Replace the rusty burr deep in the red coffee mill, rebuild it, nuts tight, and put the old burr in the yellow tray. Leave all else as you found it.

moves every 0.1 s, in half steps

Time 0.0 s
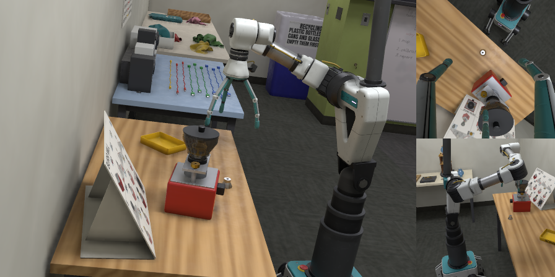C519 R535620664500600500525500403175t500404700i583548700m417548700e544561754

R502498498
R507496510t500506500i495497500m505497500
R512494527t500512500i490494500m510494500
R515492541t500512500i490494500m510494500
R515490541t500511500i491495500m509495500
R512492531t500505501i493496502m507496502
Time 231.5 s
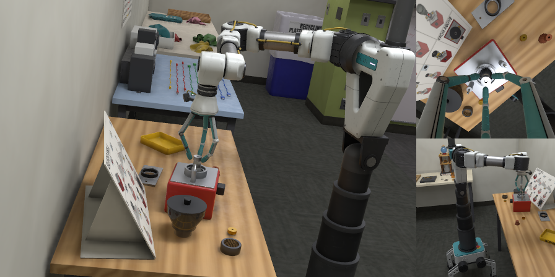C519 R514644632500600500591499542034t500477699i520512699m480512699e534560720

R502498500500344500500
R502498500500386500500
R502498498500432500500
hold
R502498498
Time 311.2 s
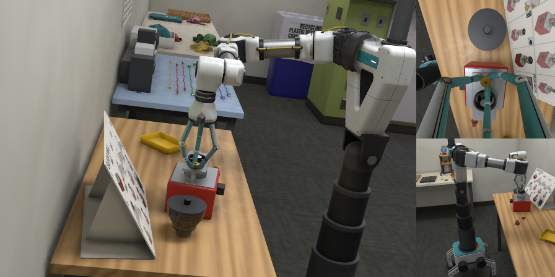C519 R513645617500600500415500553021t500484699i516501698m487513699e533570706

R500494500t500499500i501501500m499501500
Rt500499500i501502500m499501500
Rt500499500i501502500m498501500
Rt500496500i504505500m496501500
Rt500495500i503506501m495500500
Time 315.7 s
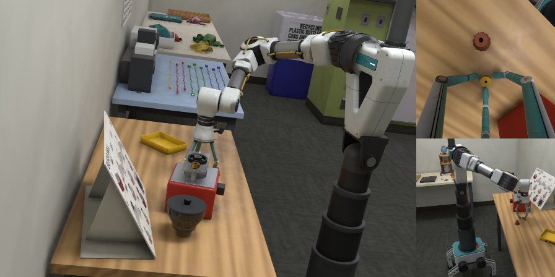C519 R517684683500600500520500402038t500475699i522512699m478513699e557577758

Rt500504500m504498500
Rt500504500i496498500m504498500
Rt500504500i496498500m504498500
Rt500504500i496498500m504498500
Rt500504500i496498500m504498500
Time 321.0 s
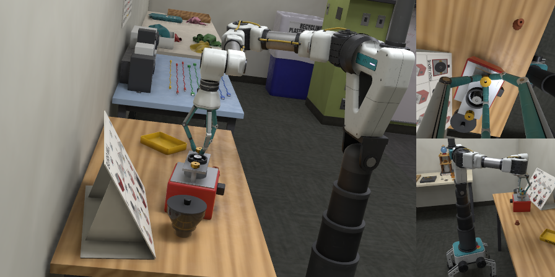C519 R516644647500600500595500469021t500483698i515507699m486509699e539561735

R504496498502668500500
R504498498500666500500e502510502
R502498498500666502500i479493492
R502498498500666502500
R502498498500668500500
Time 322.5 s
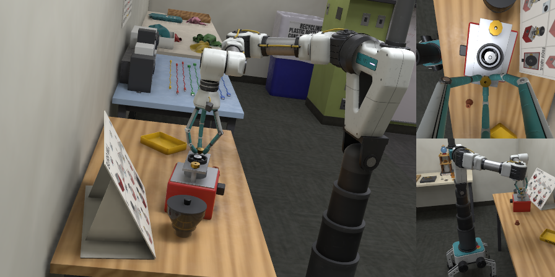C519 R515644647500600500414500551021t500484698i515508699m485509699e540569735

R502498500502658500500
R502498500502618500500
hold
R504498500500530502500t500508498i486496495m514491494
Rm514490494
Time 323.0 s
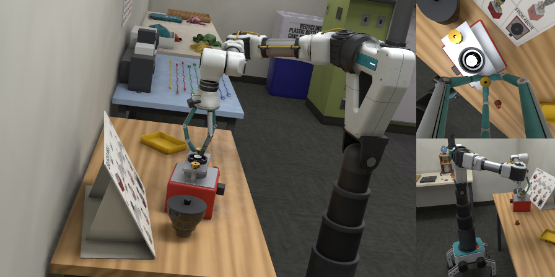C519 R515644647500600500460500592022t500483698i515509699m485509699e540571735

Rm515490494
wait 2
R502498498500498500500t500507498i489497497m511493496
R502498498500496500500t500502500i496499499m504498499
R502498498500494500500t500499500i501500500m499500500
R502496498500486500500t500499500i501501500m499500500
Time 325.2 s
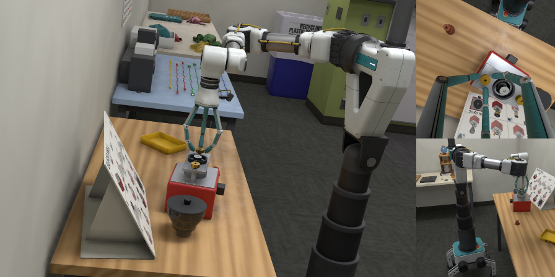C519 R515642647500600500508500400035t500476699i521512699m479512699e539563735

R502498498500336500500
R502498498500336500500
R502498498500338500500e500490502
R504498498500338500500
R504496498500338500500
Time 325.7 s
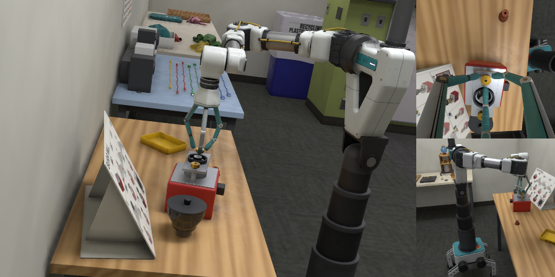C519 R515642647500600500592500462035t500476699i521512699m479512699e539561735

R504498498500336500500e500486504
R502500500500336500500
R502506500500336500500
R502510498500346500500
R502508498500386500500
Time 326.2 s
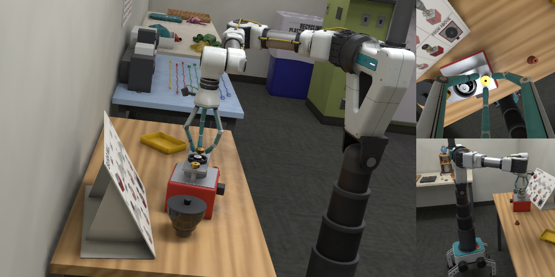C519 R515643647501600500577499564035t500476699i521512699m479512699e539560734

R502504498500434500500
R502500500
hold
hold
hold
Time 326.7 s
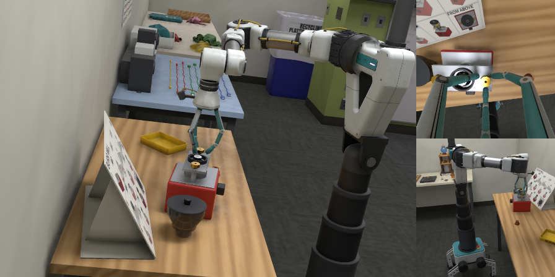C519 R515644647501600500555499583035t500476699i521512699m479512699e539560734

Rt500501500i498499500m502499500
Rt500504500i496498500m504498500
Rm504498500
Rt500504500i497498500m504498500
Rt500504500i497498500m504498500
Ri496498500m504497500
Rt500499500i501501500m499500500
Rt500505498i493496497m508495497
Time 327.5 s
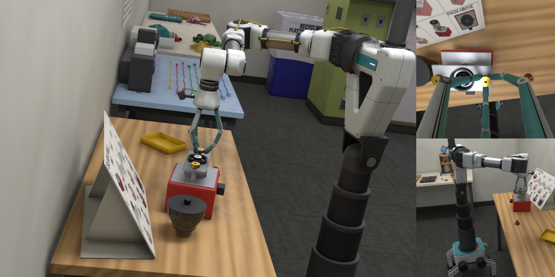C519 R515644647501600500555499583026t500481699i517510699m483510700e539560734

Rt500511496i485491494m516491494
Rt500513496i482490494m518489493
R502498498500508502500
R502498498500548502500t500513496i484490494m517489493e502498506
R504498498500598502500i483490493m518489493
R502498498500638500500m518488493
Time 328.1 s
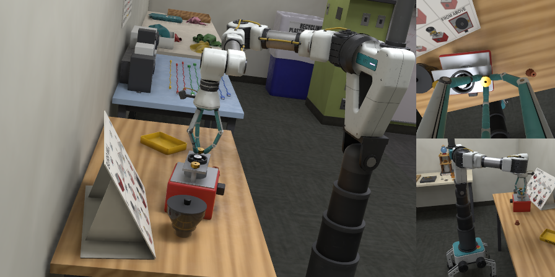C519 R515644647500600500570500571021t500483698i515508699m486510699e539560734

R502498498500656500500t500513496i482490493e502508504
R502498498500664500500t500514496m518487493
R502498498500666502500i481489492m518486492
R502498498500668502500
R502498498500668502500e502510502
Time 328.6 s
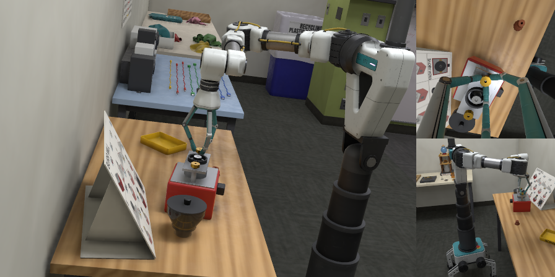C519 R516644647500600500596500472021t500483698i515508699m486509699e539562735

R502498498500666500500
R502498498500666500500
R502498498500666500500
R502498498500668500500e504514506
R502498498500668500500
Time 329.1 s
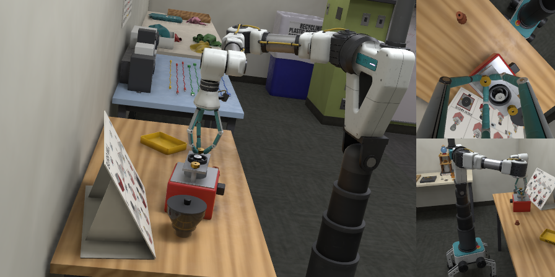C519 R516644647500600500516500401021t500483698i515508699m486509699e539565735

R502498500500668500500
R502498500500668500500e504512504
R502498500500668500500
R502498500500666500500
R502498498500666500500e502512500
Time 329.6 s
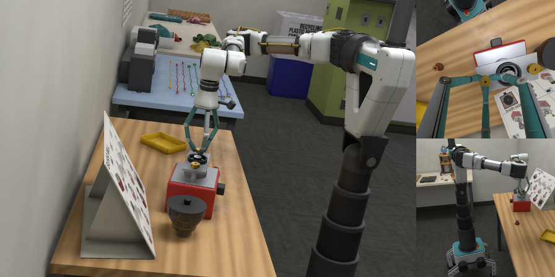C519 R515644647500600500418500443021t500483699i515508699m486509699e540567735

R504498498500666500500
R504498498502668500500
R504498498502668502500
R504498498500668502500t500515495i481490493m517486492e504514502
R504498498500668502500
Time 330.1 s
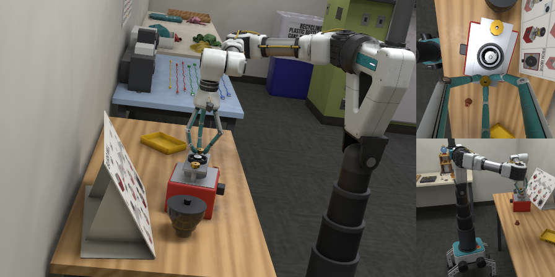C519 R515644647500600501413500549021t500483698i514508699m485509699e540570735

R504498498500658500500
R502498498500616500500
R502498498500568500500
hold
hold
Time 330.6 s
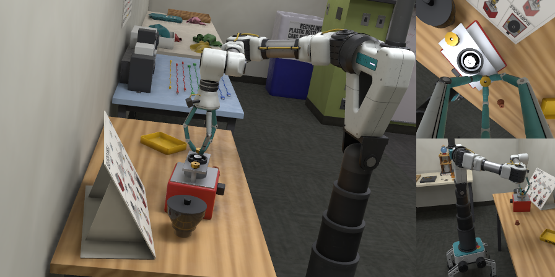C519 R515644647500600500468500595021t500483698i514509699m485509699e541572735

hold
Ri482488492m518486492
Rt500511497i486491495m514489495
Rt500504499i495497499m505496499
R504498498500496500500t500499500i500501500m499500500
R504498498500494500500t500499500i501501500m499501500
R504498498500486500500t500498500i501501500m499501500
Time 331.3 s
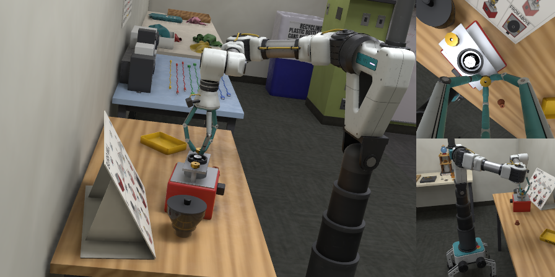C519 R515644647500600500467500594026t500482699i516510699m483510700e541572734

R502492500500446500500t500498500i502500500m498501500e500488506
R502488500500400500500t500497500i502501500m497501500e498480506
R502486500500362500500t500499500i502500500e499476508
R504490498500344500500t500499500i502501500e498480506
R504492498500338500500t500498501i502501500m499501500e498482504
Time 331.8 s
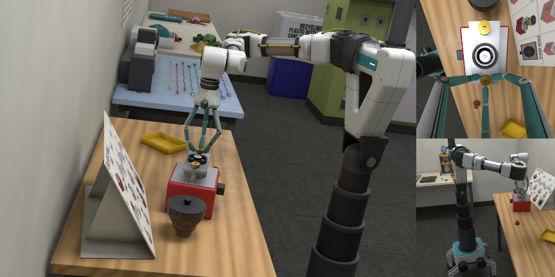C519 R515642647500600500413500549031t500479699i519511699m480511700e540569735

R504496500500336500500i502501500e500486506
R502496498500334500500
R502496500500334500500t500499500
R502498498500334500500
R502498498500334500500e500486504
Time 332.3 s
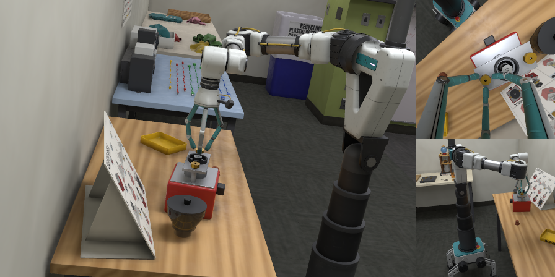C519 R515642647500600500418500443035t500476699i520512699m480512700e540567735

R502498498500334500500
R502496498500334500500
R502498500502334500500
R504498500502334500500e498486500
R504498498500334500500
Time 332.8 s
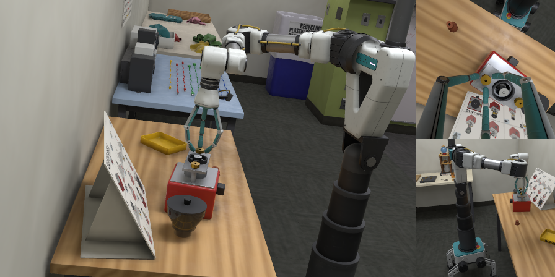C519 R515642647500600500515500401035t500476699i520512699m480512700e540565735

R504498498500334500500
R502498498500334500500
R502498500500334500500e500484504
R502496498500334500500
R502496498500334500500
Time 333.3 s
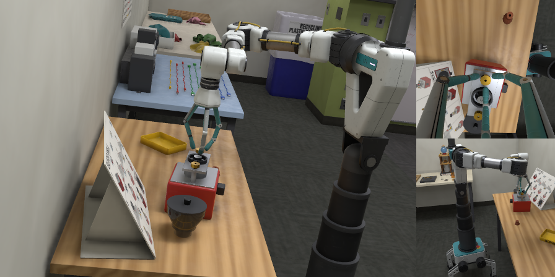C519 R515642647500600500595500470035t500476699i520512699m480512700e539562735

R502498498500334500500
R502502500500334500500
R502506500500334500500e500492502
R504510500500342500500
R504508498500384500500
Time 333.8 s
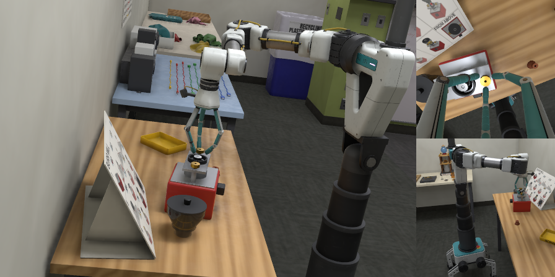C519 R515643647500600500570500571035t500476699i520512699m480512700e539560735

R502504498500432500500
R502500498
hold
hold
hold
Rt500503500i498498500m503498500
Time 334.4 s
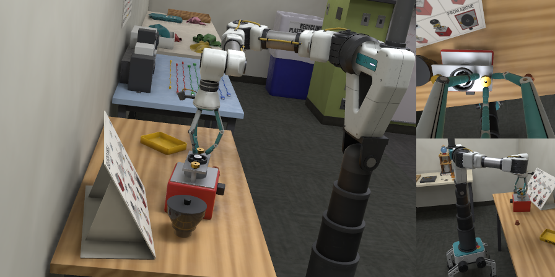C519 R515644647500600500555500584035t500476699i520512699m480512700e539560734

Rt500505500i496497500m505497500
Rt500505500
Rt500505500i496498500m505497500
Rt500505500i496498500m501499499
Rt500501500i499500500m502499499
Rt500506497i492495497m510494496
Rt500511495i486491494m517490494
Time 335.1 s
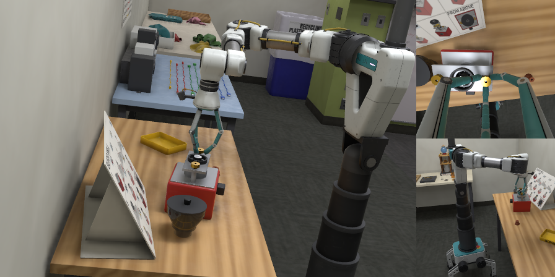C519 R515644647500600500555499584023t500483699i516509699m484509699e539560734

R502498500500508500500t500512496i486491494
R502498500500550502500t500511497i486492495
R502496500500598502500
R502496500500638502500e502506502
R502496500500656500500
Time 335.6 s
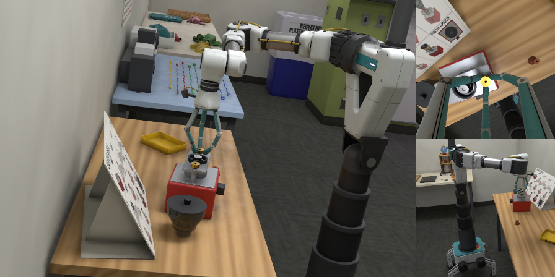C519 R516644647500600500588500547022t500483699i515508699m485509699e539561735

R502496500500664500500t500513496i484492494m517490494
R502498500500666500500t500514495i482491493m519489492
R502498500500668500500t500516495i479489492m521487492e502508502
R504496500500668500500
R504496500502668500500
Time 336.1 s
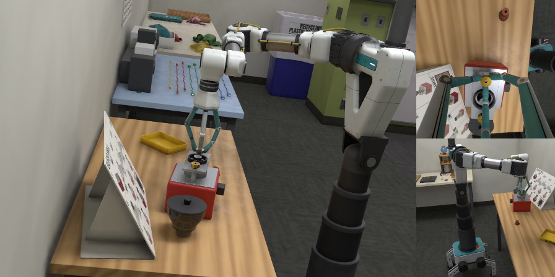C519 R515644647500600500581500442021t500484699i515509699m485508699e539563735

R504496498502666500500m521488492
R504496498502666500500
R504496498500666502500e502512500
R504496498500668502500
R504496498500668502500
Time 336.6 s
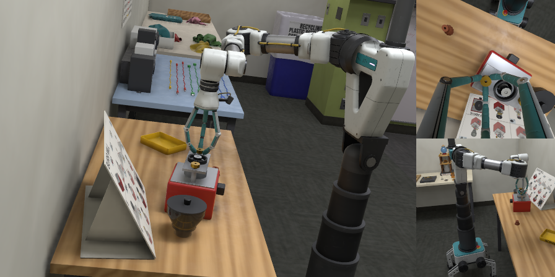C519 R515644647500600500483500401021t500484699i515508699m485508699e540566735

R504496498500668500500
R504496498500666500500e504512506
R504496498500666500500
R502496498500666500500
R502496496500668502500
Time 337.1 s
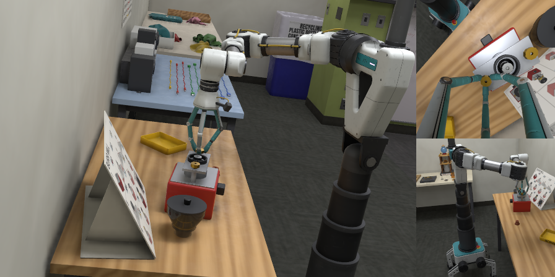C519 R516644647500600500404501472021t500484699i515508699m485508699e540569735

R502496496500668502500e504514504
R502496496500668502500
R502496498500668500500m521490492
R502496498500668500500e504514504
R500496498500658502500
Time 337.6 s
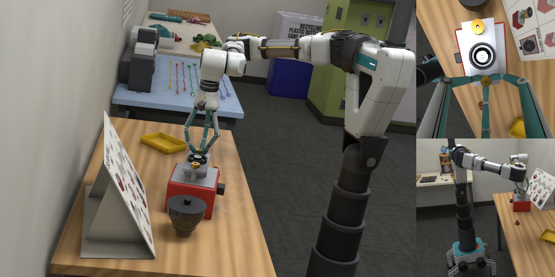C519 R516644647501600500434500575021t500484699i516508699m486509699e541572735

R500496498500618502500
hold
hold
hold
hold
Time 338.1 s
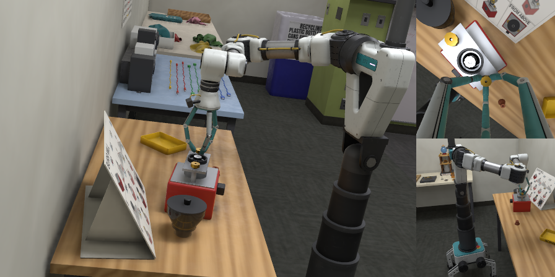C519 R516644647500600500469500595021t500484699i516508699m485509699e541574734

Rt500515495i478490491m521488491
Rt500511496i483492494m516491494
R500496500500498500500t500504499i494497498m505497498
R500496500500496500500t500499500i501500500m500501500
R502496500500494500500t500499500i501500500m499501500
